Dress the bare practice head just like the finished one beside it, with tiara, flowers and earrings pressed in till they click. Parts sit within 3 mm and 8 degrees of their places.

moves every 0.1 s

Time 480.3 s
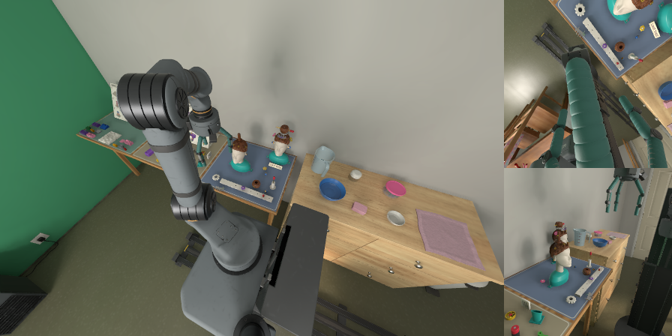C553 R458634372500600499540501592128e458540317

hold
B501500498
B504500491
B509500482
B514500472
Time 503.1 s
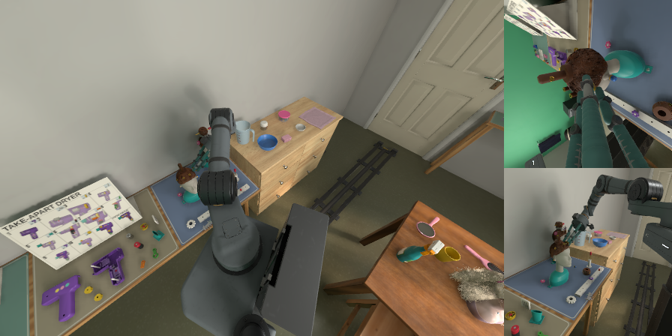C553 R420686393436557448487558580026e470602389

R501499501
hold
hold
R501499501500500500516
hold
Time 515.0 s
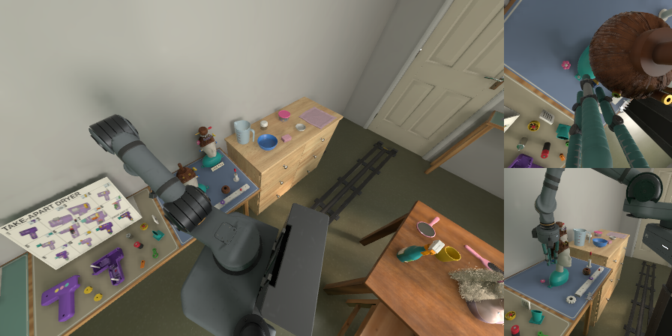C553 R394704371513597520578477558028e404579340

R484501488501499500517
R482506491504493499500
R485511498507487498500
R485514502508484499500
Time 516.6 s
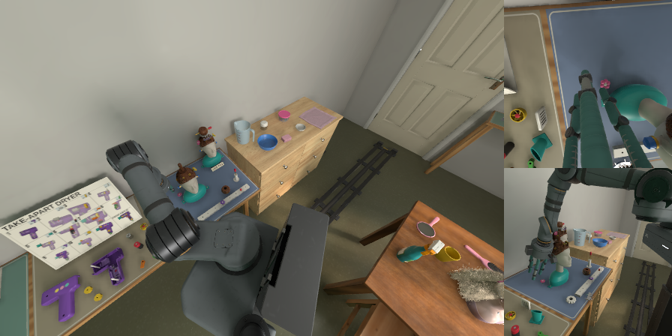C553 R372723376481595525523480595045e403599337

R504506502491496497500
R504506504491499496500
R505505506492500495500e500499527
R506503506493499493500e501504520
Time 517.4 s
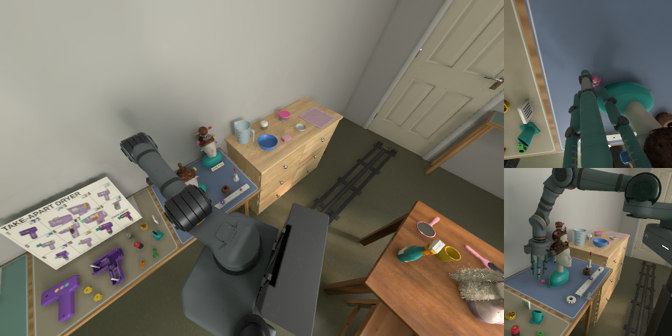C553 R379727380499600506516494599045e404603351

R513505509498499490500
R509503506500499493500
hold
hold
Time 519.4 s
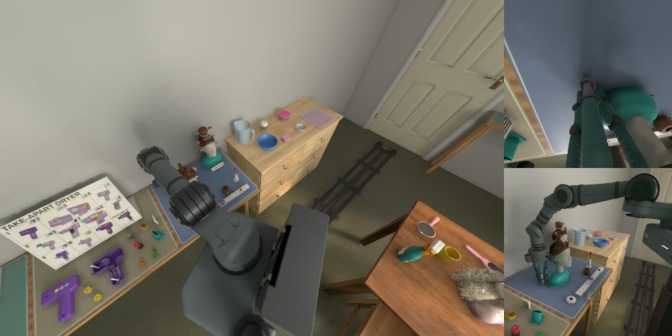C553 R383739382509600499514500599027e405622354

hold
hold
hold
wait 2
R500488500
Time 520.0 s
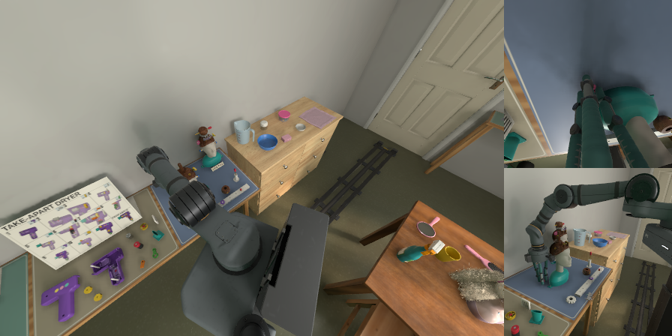C553 R383739382509600499514500599026e405622354

R499476498501501499500
R498464491506505493500
R497456482512508485500
R495449476518510480500
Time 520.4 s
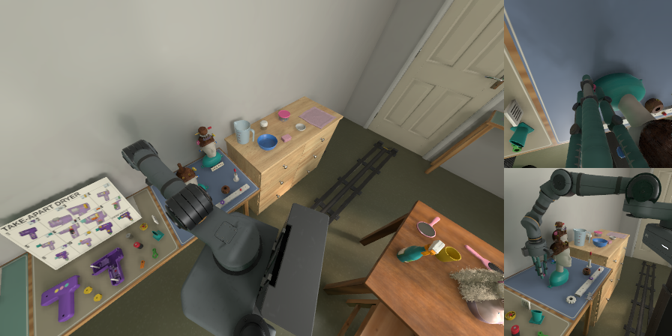C553 R382727379515599504518493598026e399609347

R497445475522512477500
R505442480526513476500
R512441486528513477500
R518443492528511479500
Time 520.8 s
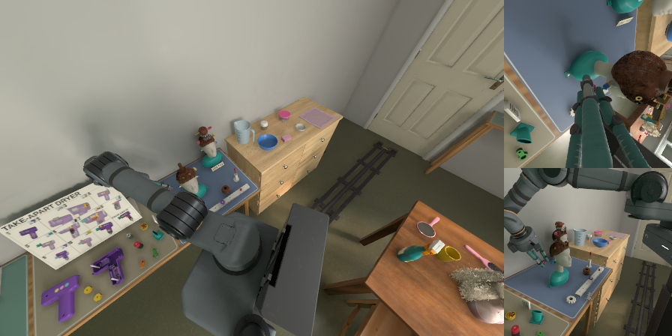C553 R384701370550580532526451583026e387603327

R522447496526509481500
R519458498521507485500
R514471499515505489500
R508486499508503494500
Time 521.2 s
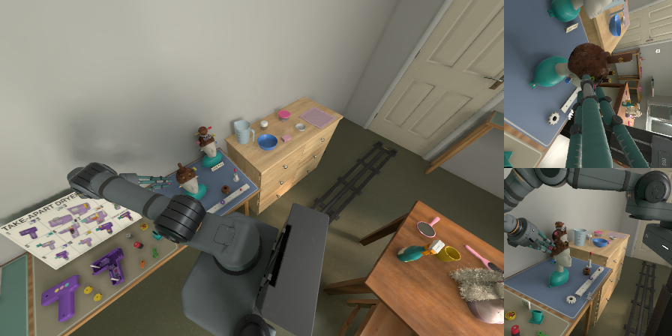C553 R391683369569556546520424562026e383605318

hold
R501500500
hold
hold
hold
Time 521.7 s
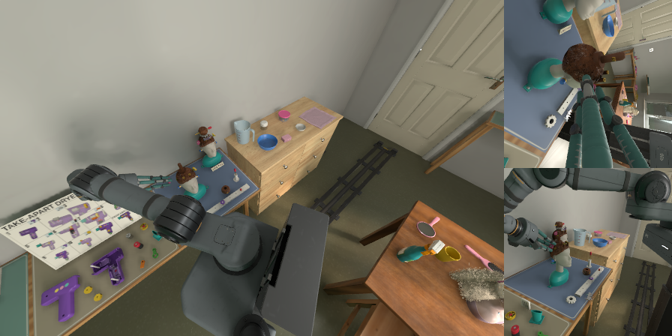C553 R391681369570553547520422559026e383606318

R505504504
R509507507
R509508508
R506506506
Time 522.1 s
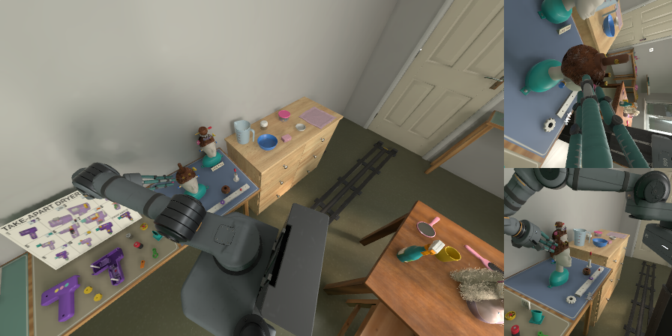C553 R394684371570553547520422559026e384606320

R505505504
R504504503
hold
hold
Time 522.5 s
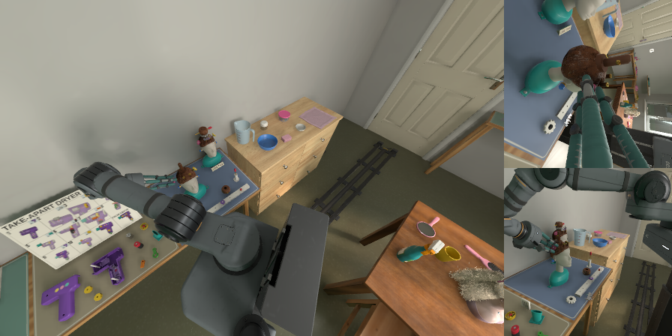C553 R395685372570553547519422559026e384606321

R502502502
R501501501500500500500
R502500502
hold
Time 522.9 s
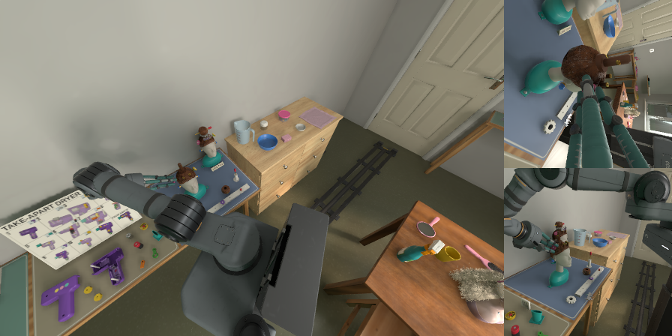C553 R395685372570553548519422559026e384606320

R502500503
hold
R501501503
R500502501
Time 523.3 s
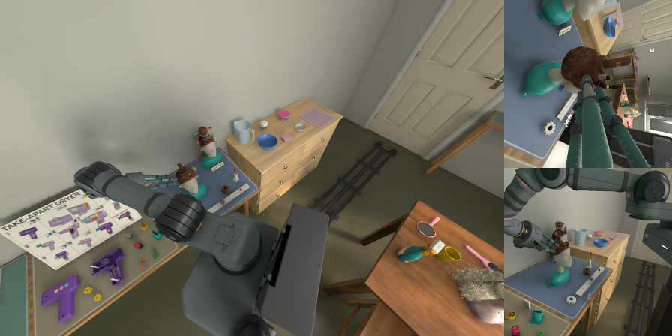C553 R396685372570553547520422559026e384606321

R499501499
R498501499
R499501499
R499501498
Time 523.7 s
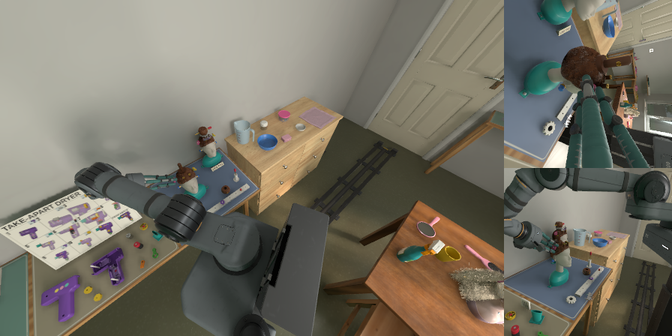C553 R396685373570553548519421559026e384607321

R500501498
hold
R501500497
hold
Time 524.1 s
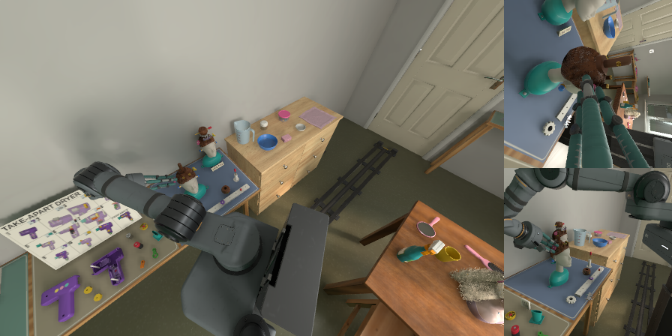C553 R396685372570553548519421559026e384606320

R501499498
hold
R501499499
hold
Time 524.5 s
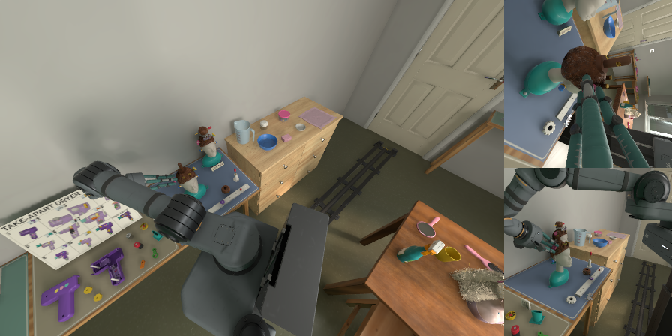C553 R396685372570553548519422559026e384605320

R501500500
R501501500
R501502500
hold
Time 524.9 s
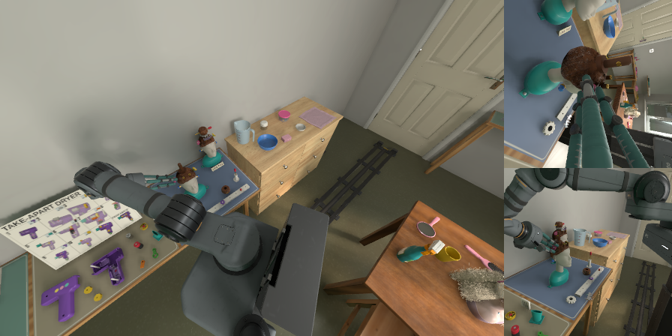C553 R396685373570553548519422559026e384606321

hold
hold
R502502500
R503503501
R504504502
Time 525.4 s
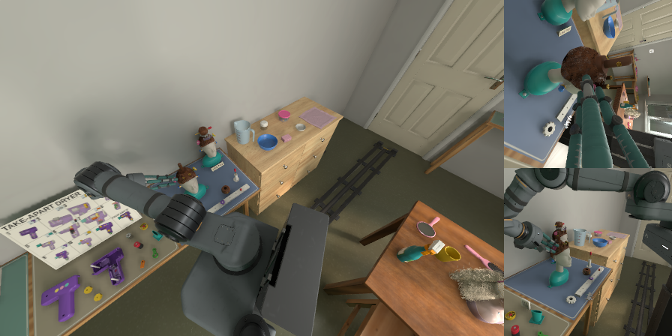C553 R396685373570553548519421559026e384606321

R505505503
R506506504
R506506504
R506507504
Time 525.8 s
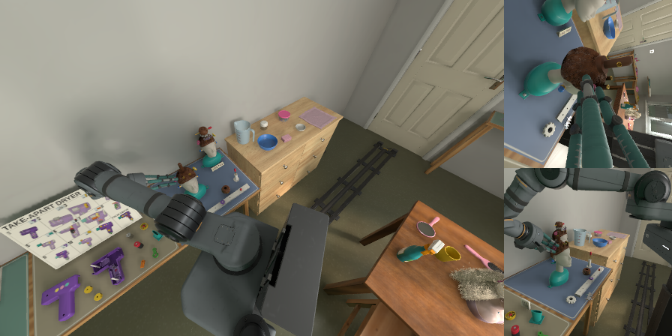C552 R396686374570553549519421558026e384606322

hold
hold
R505505503
R503504502
R501502500
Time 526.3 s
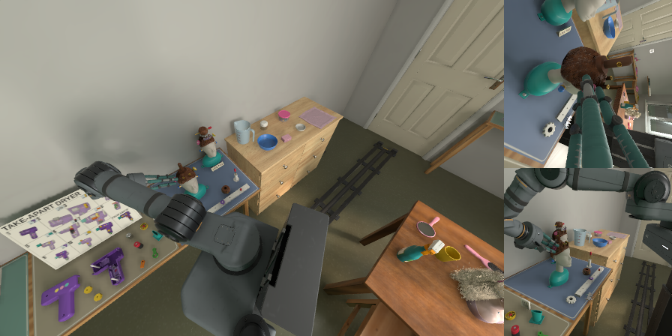C553 R396685373570553548519421558026e384606321

R499500499
R499500498
hold
hold
R499500498499500499516
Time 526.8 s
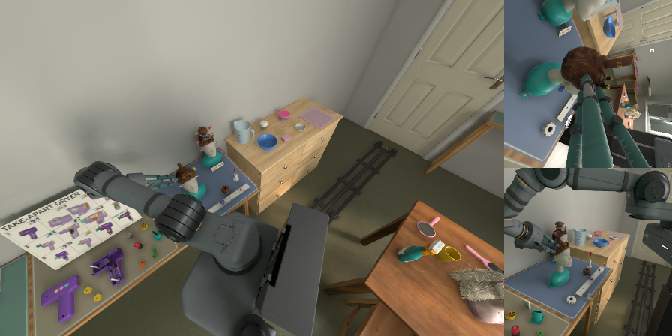C553 R396685373570553548519421559026e384606321

hold
R499500499
hold
hold
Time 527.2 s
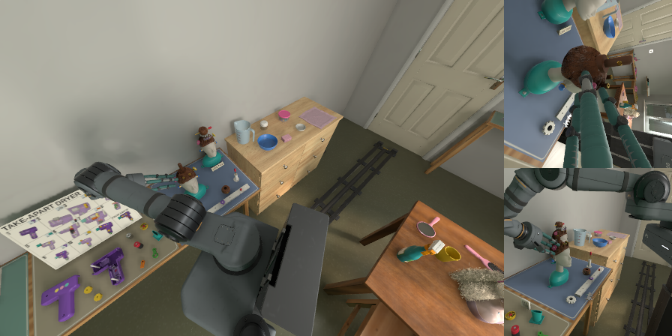C553 R396686372570553548519422559042e384606321

hold
hold
hold
R494494494
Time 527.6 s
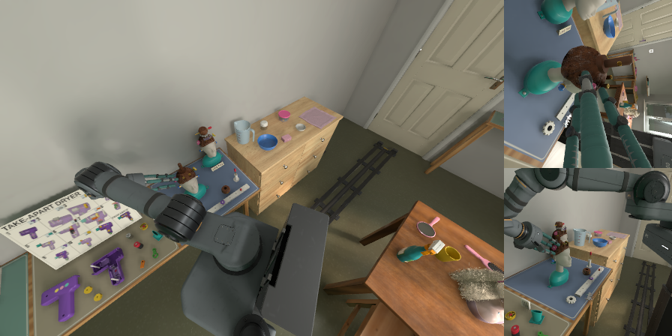C553 R396685372570553547519422559042e384606321

R488490487498500501500
R486498476492496501500
R491508469487493501500
R496508478490494501500
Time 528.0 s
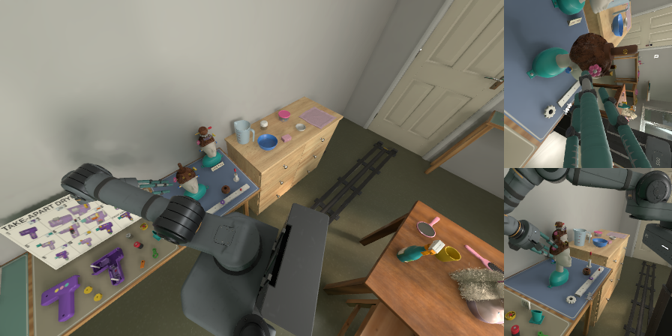C553 R391685362566560545516430570042e383602316

Re499496491
R500501500
Re501505491
R500500500
